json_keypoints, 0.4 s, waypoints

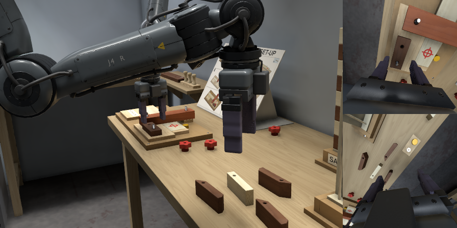R 451 -49 999, 0 0 -100, 0 -100 0, 94. L 49 385 883, 0 0 -100, 64 77 0, 56. Base. Camera 610 -675 1222, -41 87 -27, 91 41 -6
{"right": {"points": [451.2, -49.2, 1118.9, 451.2, 7.8, 998.9, 451.2, -106.2, 998.8]}, "left": {"points": [48.4, 384.8, 1002.6, 73.2, 414.1, 882.7, 24.3, 355.4, 882.6]}, "base": [0.0, 0.0, 0.000]}

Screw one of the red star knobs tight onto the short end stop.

{"right": {"points": [451.4, -49.5, 1119.0, 451.5, 7.6, 999.0, 451.5, -106.4, 999.0]}, "left": {"points": [146.1, 343.8, 1012.0, 149.7, 382.0, 891.9, 141.7, 305.5, 892.0]}, "base": [0.0, 0.1, 0.000]}
